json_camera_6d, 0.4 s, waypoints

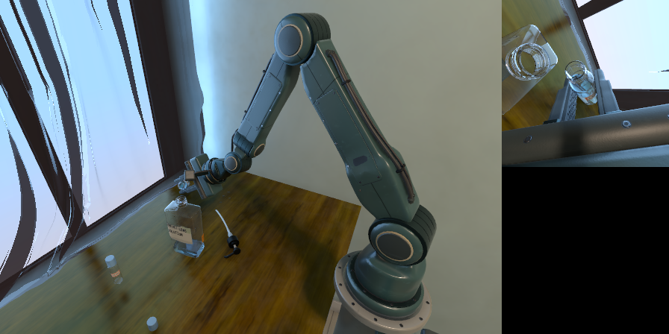R -201 54 774, -77 30 56, -41 -91 -8, 23. Camera 1390, 0 -86 -51
{"arm": {"position": [-0.201, 0.054, 0.774], "rotation": [-0.483, 0.291, -0.826, -0.412, -0.908, -0.079], "gripper": 0.023}}

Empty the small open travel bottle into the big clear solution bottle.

{"arm": {"position": [-0.201, 0.054, 0.774], "rotation": [-0.483, 0.288, -0.827, -0.413, -0.907, -0.075], "gripper": 0.020}}
